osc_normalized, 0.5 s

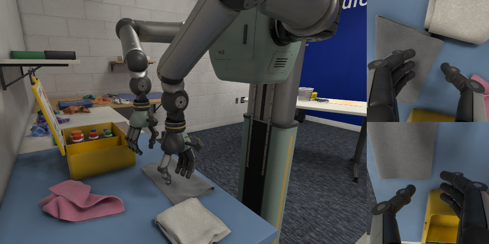R 433 -126 101, 0 1 -100, 97 23 0, 44, tips 0 -32 145, 23 30 146, 0 30 147, -23 30 146. L 406 81 78, -1 1 -100, 95 31 0, 46, tips 0 33 145, 23 -30 146, 0 -31 147, -23 -31 146. Base. Camera 676 580 412, -49 -83 -28, -86 51 1

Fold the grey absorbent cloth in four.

[0.005, 0.023, -0.205, -0.002, -0.006, -0.105, 0.30, 0.000, 0.000, 0.000, 0.000, 0.000, 0.000, 0.000, 0.000, 0.000, 0.000, 0.000, 0.000, 0.058, 0.056, -0.114, -0.014, 0.003, -0.396, 0.26, 0.000, 0.000, 0.000, 0.000, 0.000, 0.000, 0.000, 0.000, 0.000, 0.000, 0.000, 0.000, 0.000, 0.000, 0.000]
